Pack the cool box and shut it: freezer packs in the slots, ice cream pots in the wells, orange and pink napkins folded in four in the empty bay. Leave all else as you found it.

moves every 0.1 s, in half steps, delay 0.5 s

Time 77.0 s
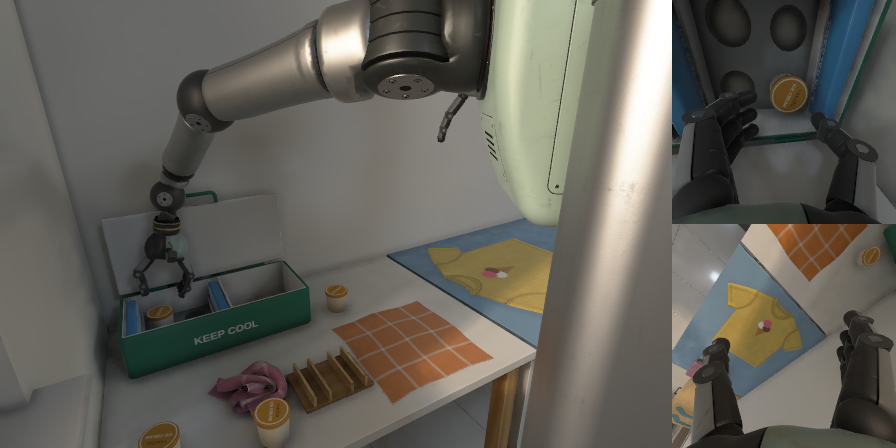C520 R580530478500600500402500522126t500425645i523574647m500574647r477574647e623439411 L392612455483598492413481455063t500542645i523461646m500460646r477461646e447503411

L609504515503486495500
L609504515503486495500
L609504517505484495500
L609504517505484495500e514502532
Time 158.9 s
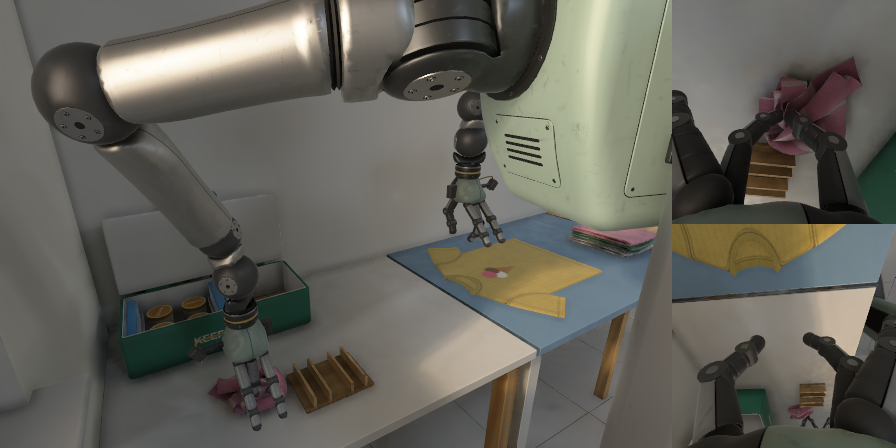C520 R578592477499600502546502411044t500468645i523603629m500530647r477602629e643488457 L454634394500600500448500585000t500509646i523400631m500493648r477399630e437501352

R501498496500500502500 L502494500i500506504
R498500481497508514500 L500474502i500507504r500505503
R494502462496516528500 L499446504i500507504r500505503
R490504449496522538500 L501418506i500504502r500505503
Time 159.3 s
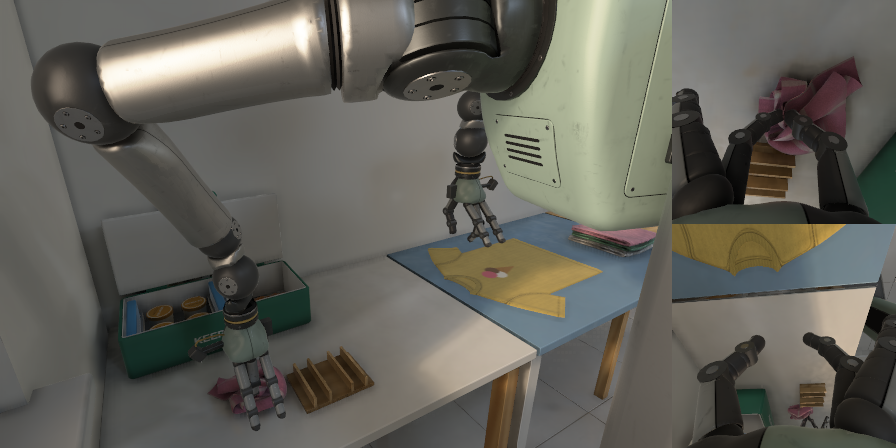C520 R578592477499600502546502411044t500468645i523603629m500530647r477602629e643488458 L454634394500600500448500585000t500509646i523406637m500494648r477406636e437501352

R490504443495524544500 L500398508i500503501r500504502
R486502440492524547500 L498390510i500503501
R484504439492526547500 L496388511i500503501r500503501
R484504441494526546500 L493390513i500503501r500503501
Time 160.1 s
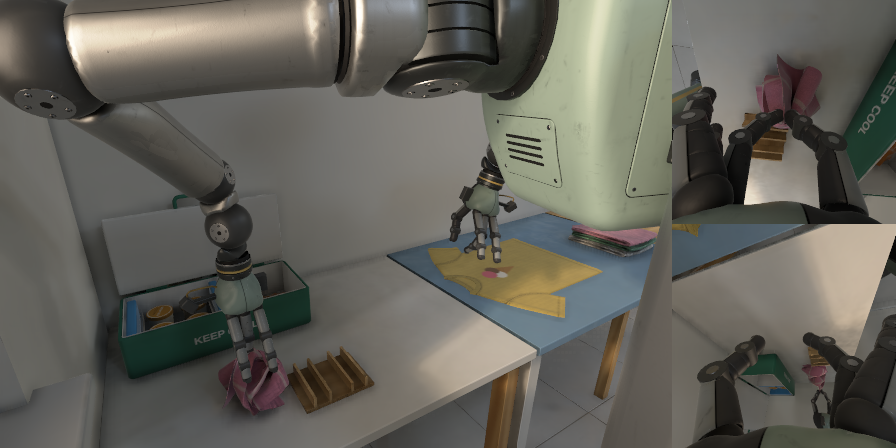C520 R573593462461592501522510403044t500468645i523603629m500530647r477602629e668498453 L453608396499600500448499585000t500509646i523420644m500494648r477417643e437494339

R496502479498510518500 L512464511
R497502487499506512500 L510478510
R495502487500504510500 L508480510500500498500
R497502485498504510500e502510492 L510480508e497484514
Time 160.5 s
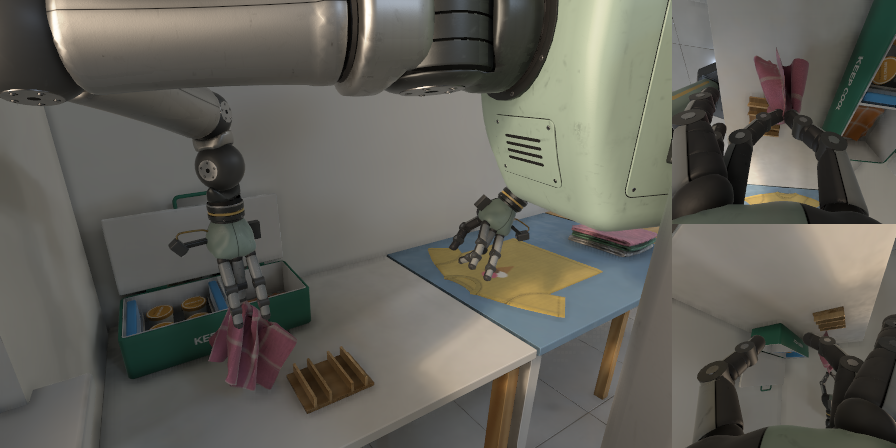C520 R568594450433574507500509400044t500468645i523603629m500530647r477602629e686511441 L453585399499600500448499585000t500509646i523422645m500494648r477422645e438491332

R499500484498506510500e509514486 L513478507e497478516
R501500484500506510500e510518482 L515478507e498478518
R499500485499506512500e506510491 L514478509e498482518
R497500487498506510500e504516489 L512480509e499484516
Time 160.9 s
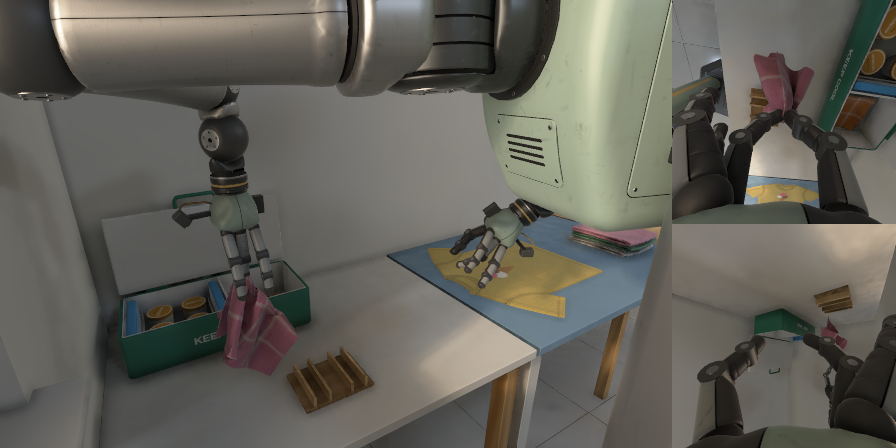C520 R567594446424564511491507401044t500468645i523603629m500530647r477602629e692518434 L454576402500600500448500585000t500509646i523422645m500494648r477423645e438490333

R497500487498504508500e505518485 L512482509e499488516
R499500487500504508500e505514487 L514484509e498490518
R500500490500504508500 L516486512e499490522
R502500490499504506500 L518486510e499492522
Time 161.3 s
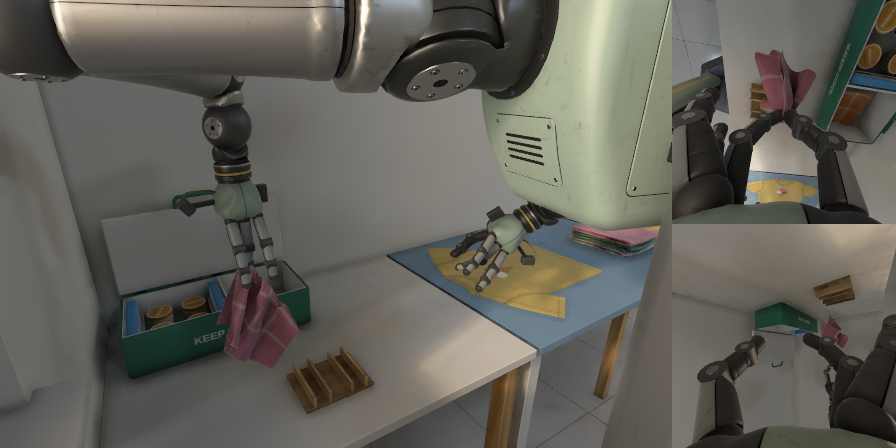C520 R566594443420559514486505401044t500468645i523603629m500530647r477602629e694521431 L457572404500600500448500585000t500509646i523422645m500494648r477423645e438486335

R502500492499504506500 L518486510e500494520
R500500492501502506500 L518486510e499490516
R498500491501502506500 L516484510500502500500e499486516
R498498491499504506500 L516484512e501476523
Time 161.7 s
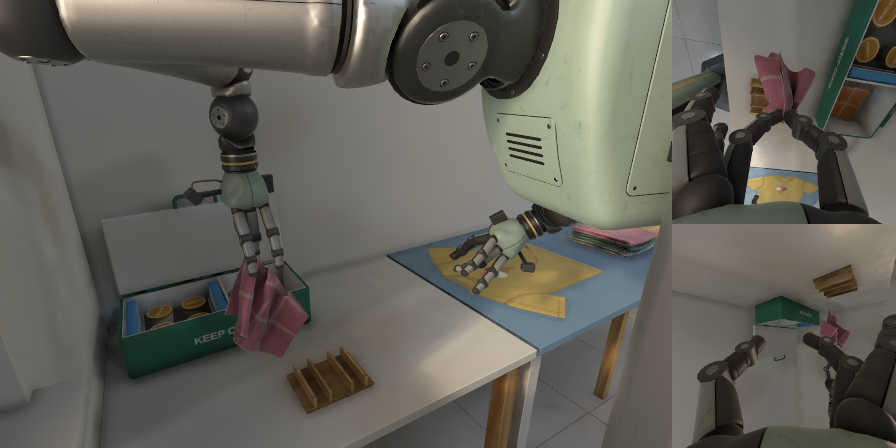C520 R565594440417554516482503402044t500468645i523603629m500530647r477602629e695524428 L459569406500600500448500585000t500509646i523422645m500494648r477423645e437483339

R500500490499504506500 L518486510e504458521
R502500492499502506500 L527482518502500500500e513428535
L550474535502502500500e525400565
R502498498 L571470550
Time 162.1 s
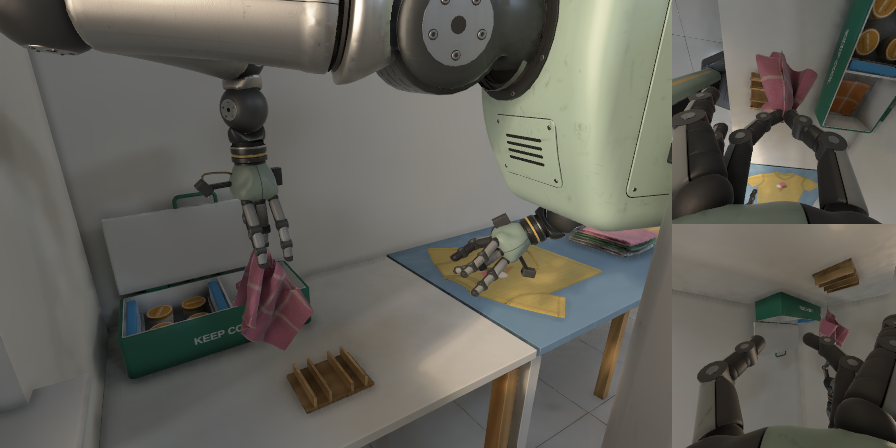C520 R565595439415550518480502402044t500468645i523603629m500530647r477602629e696526426 L463566409500600500448500585000t500509646i523422645m500494648r477423645e437480343

L583468561
L585466563500504498500
L585464561
L584464559502502498500
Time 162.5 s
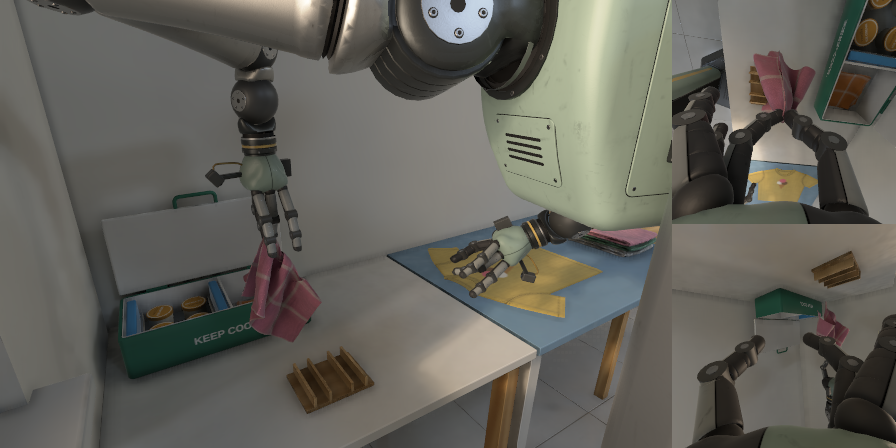C520 R564595437414547519478500402044t500468645i523603629m500530647r477602629e696528425 L468563413500600500449500586000t500509646i523422645m500494648r477423645e439471348

L585464561502502498500
L585464561502504500500e553480579
L585466561e545498575
L578470558500502498500e545502567
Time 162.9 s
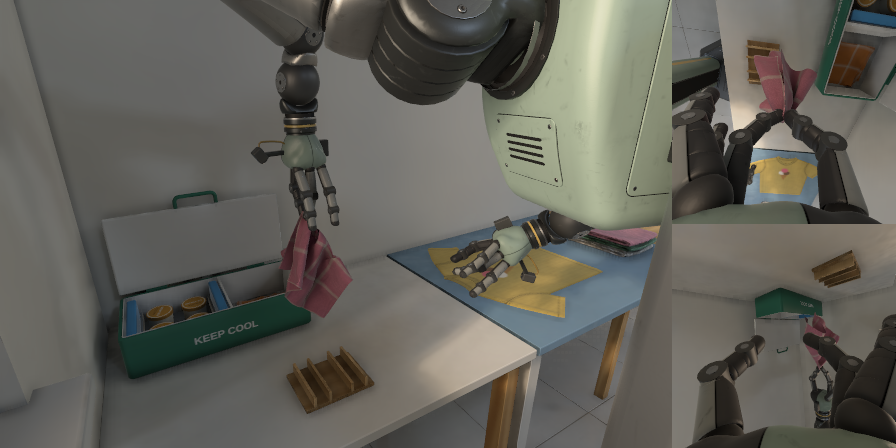C520 R564595438414547519478499402044t500468645i523603629m500530647r477602629e696528425 L486556426500600499451501587000t500509646i523422645m500494648r477423645e448451369

R500498498 L560476544500502498500e534506552
L537482526e519512535
L518490510e506510518
hold
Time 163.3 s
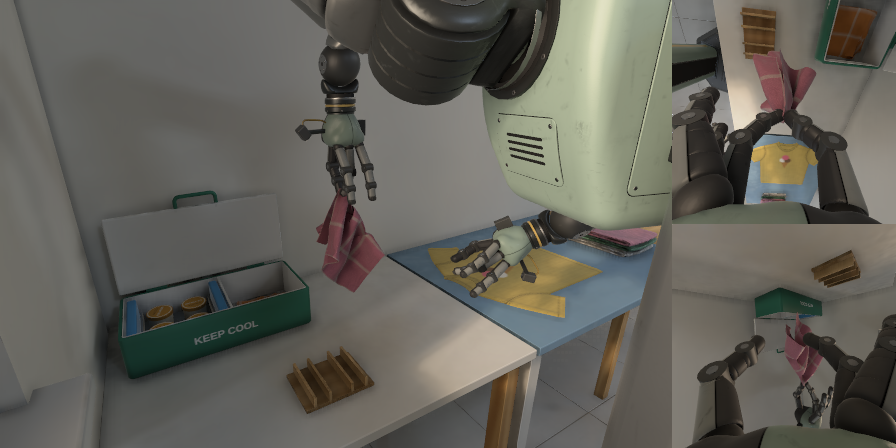C520 R564595437414547519478500402044t500468645i523603629m500530647r477602629e696528425 L504549440499600500453500588000t500509646i523422645m500494648r477423645e460442387

hold
hold
hold
hold
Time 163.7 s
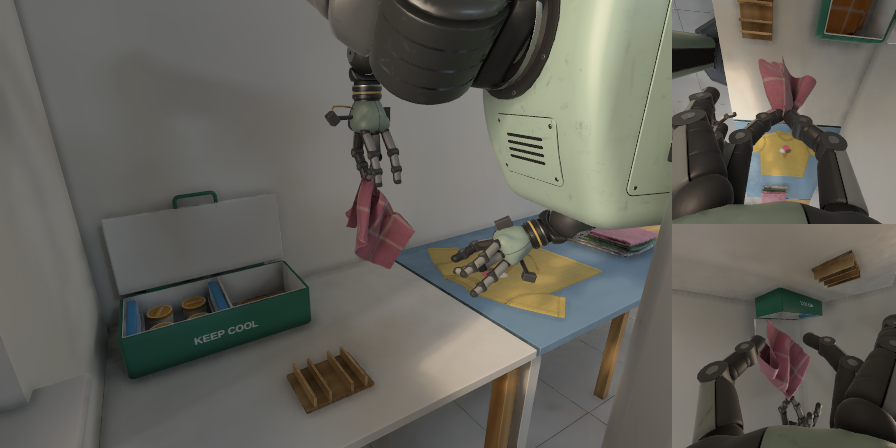C520 R565595438414547519478499402044t500468645i523603629m500530647r477602629e696528425 L516544449500600500454500589000t500509646i523422645m500494648r477423645e468443398

hold
hold
L497498497
hold
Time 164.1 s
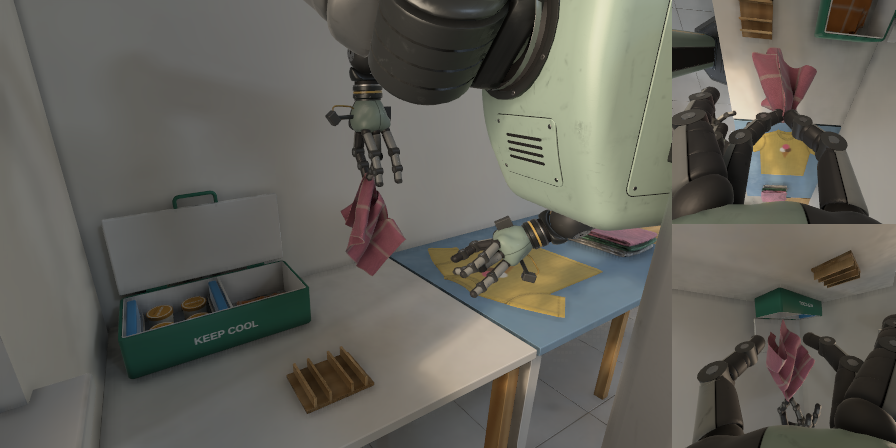C520 R564595437414547519478500402044t500468645i523603629m500530647r477602629e696528425 L516544449500600500454500589000t500509646i523422645m500494648r477423645e468444399

hold
hold
hold
hold
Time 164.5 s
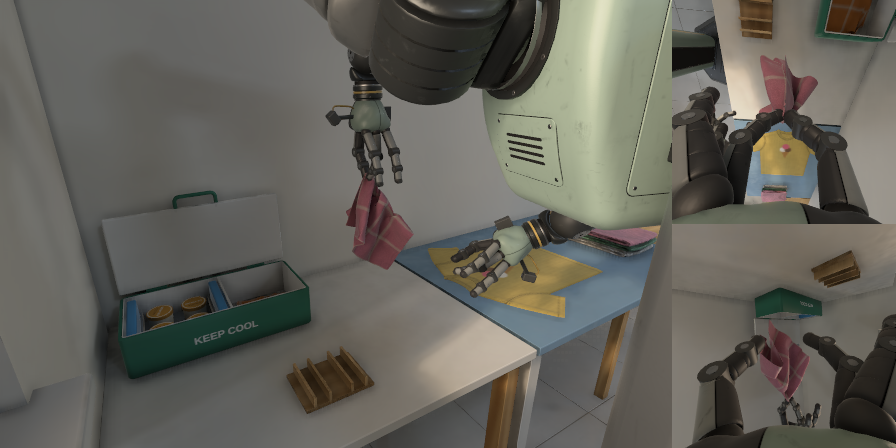C520 R564595438414547519478500402044t500468645i523603629m500530647r477602629e696528425 L516544449500600500454500589000t500509646i523422645m500494648r477423645e468444399

hold
hold
hold
hold
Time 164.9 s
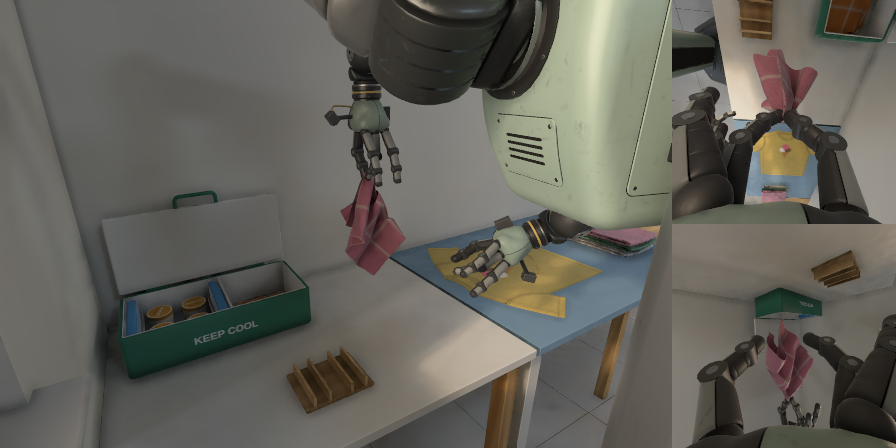C520 R564595438414547519478500402044t500468645i523603629m500530647r477602629e696528425 L516544449500600500454500589000t500509646i523422645m500494648r477423645e467444398

hold
hold
hold
hold
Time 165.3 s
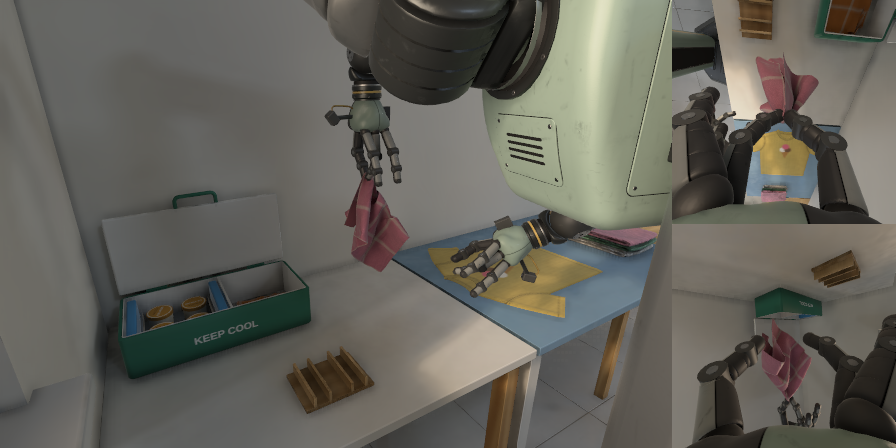C520 R564595438414547519478500402044t500468645i523603629m500530647r477602629e696528425 L516544449500600500454500589000t500509646i523422645m500494648r477423645e467444398

hold
hold
hold
hold
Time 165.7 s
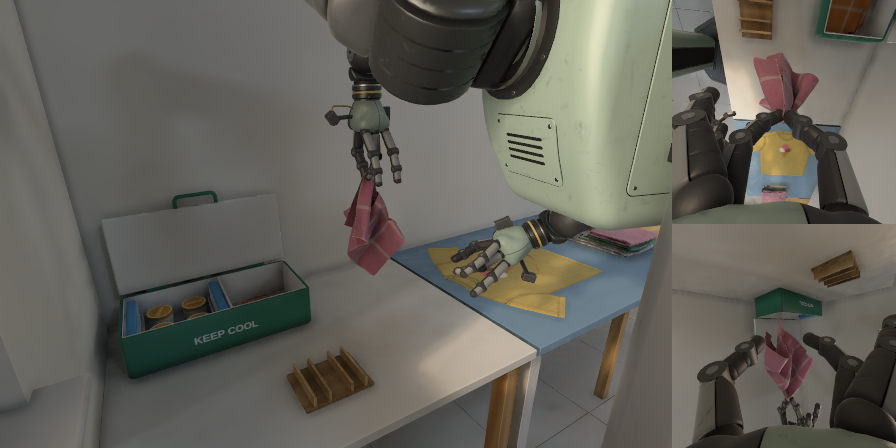C520 R564595438414547519478500402044t500468645i523603629m500530647r477602629e696528425 L516544449500600500454500589000t500509646i523422645m500494648r477423645e467444398

hold
hold
hold
hold
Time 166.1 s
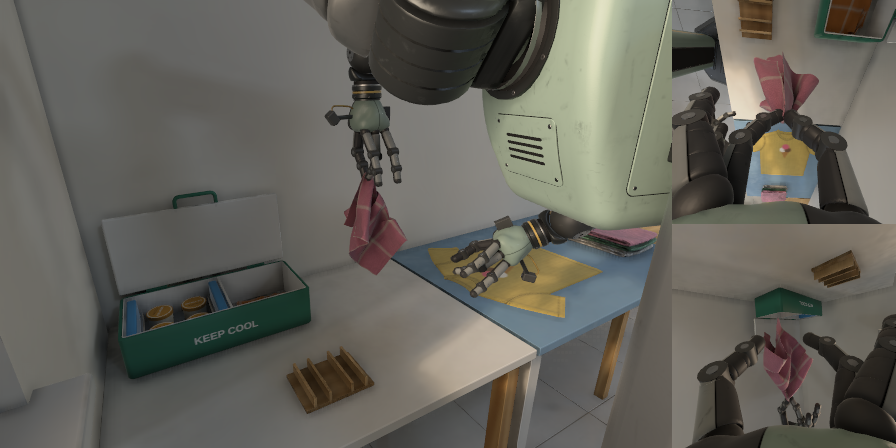C520 R564595438414547519478500402044t500468645i523603629m500530647r477602629e696528425 L516544449500600500454500589000t500509646i523422645m500494648r477423645e467444398

hold
hold
hold
hold
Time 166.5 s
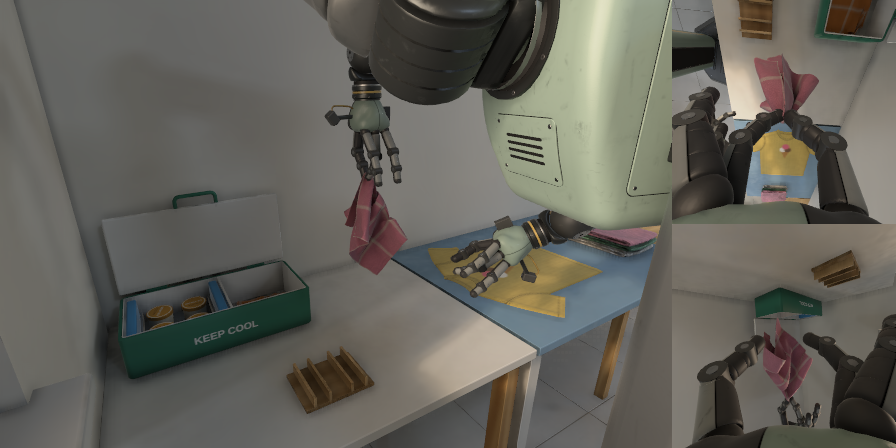C520 R564595438414547519478500402044t500468645i523603629m500530647r477602629e696528425 L516544449500600500454500589000t500509646i523422645m500494648r477423645e467444398

R497494503502498500500 L500500498500480500500
R496488511502494500500 L500502500500460500500
R495484515500490502500 L502504500500444500500
R493484513500490502500 L502504500500436500500
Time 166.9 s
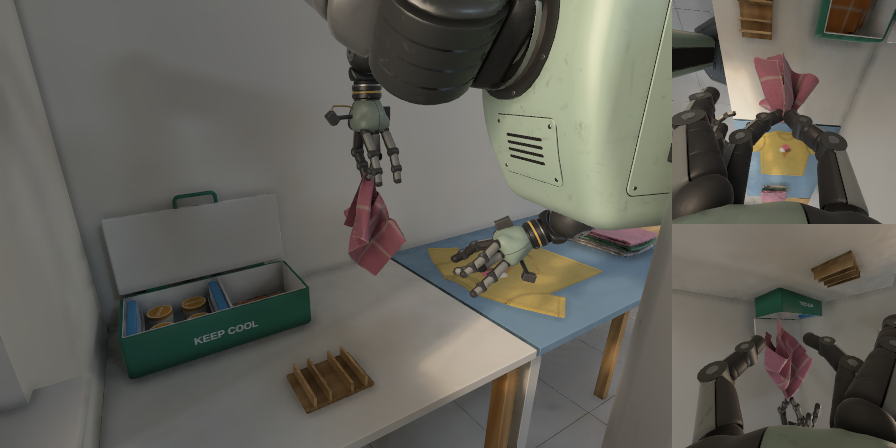C520 R564595438414547519478500402044t500468645i523603629m500530647r477602629e696528425 L516544449500600500454500589000t500509646i523422645m500494648r477423645e467444398

R493484515500490502500 L502502502502434500500e498514510
R493484515500490502500 L502502502502432500500
R492480519500486500500 L502504500500432500500
R489474522500484502500 L502504500500432500500
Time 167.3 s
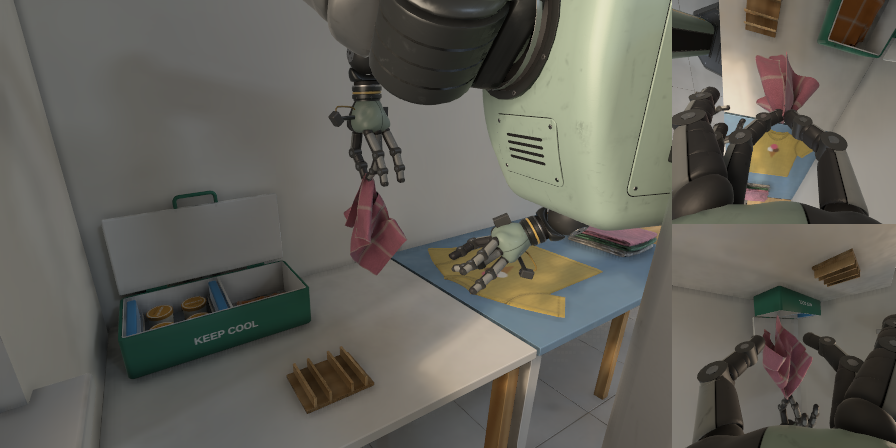C520 R564593439413546517481500402044t500468645i523603629m500530647r477602629e696527426 L516545449500600500437500578000t500509646i523422645m500494648r477423645e467444399

R488472526500484502500 L502502502500434500500e500514510
R488474526500482502500 L502502502500432500500
R488474526500482502500 L502504502500432500500
R488474526502484502500 L504502501502432500500
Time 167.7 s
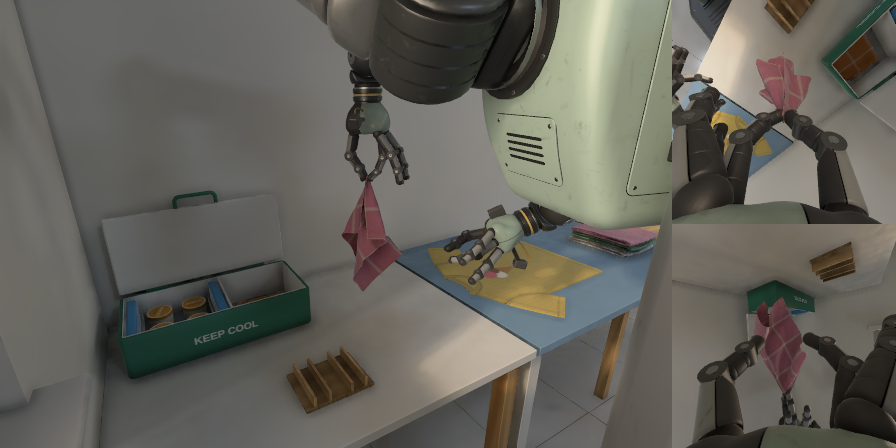C520 R562590443411545509489499401044t500468645i523603629m500530647r477602629e695524429 L516546450500600500407500537000t500509646i523422645m500494648r477423645e467447400

R489474524502484502500 L504502501502432500500
R489474524500482502500 L502502500500432500500e509498508
R488474526500484502500 L502504500500432500500
R489476524500484502500 L502504502502432500500m500529483
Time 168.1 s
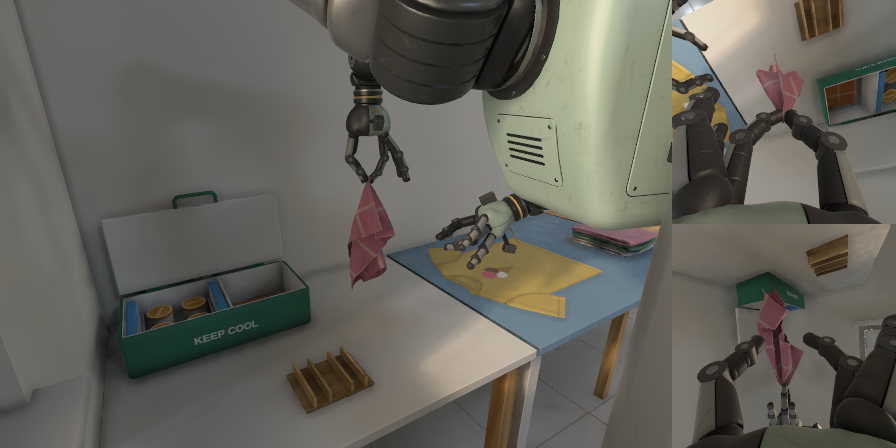C520 R560584449410544498502499400044t500468645i523603629m500530647r477602629e692520433 L517547451500600500401500486000t500509646i523422645m500494648r477423645e466449402

R490480518500486502500 L502504502502432500500
R492482517502490502500 L502502502500432500500
R495486513502492502500 L502502500500432500500
R496488509500492500500 L502502500500434500500
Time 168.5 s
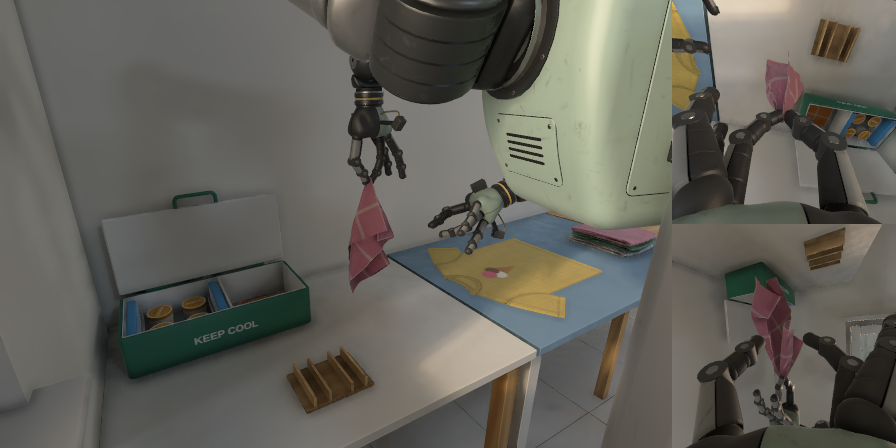C520 R557578454410542486515499401044t500468645i523603629m500530647r477602629e688516438 L517547452500600500421500439000t500509646i523422645m500494648r477423645e467449403

R496488507500492500500 L502502500500444500500e500514508
R494488507500494500500 L502502500502460500500
L502500498502478500500e505498503
R500496500 L501498496500492500500
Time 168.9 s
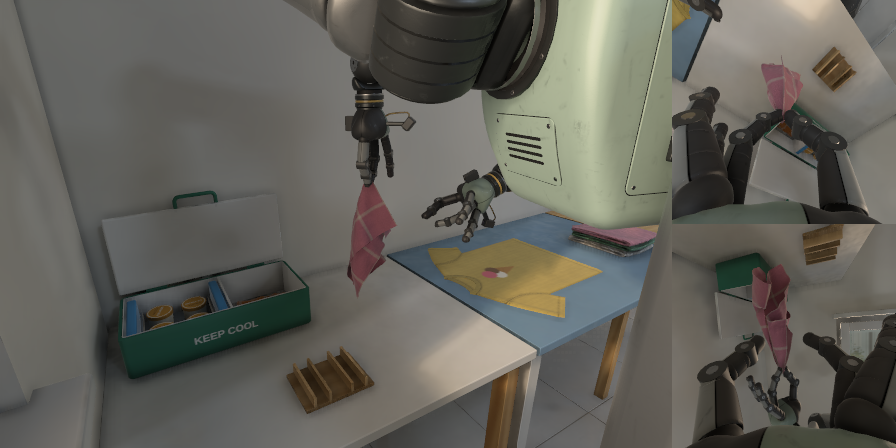C520 R555574459411541478524500403044t500468645i523603629m500530647r477602629e683513442 L518549453500600500462500408000t500509646i523422645m500494648r477423645e467451404

hold
hold
L500498498
hold
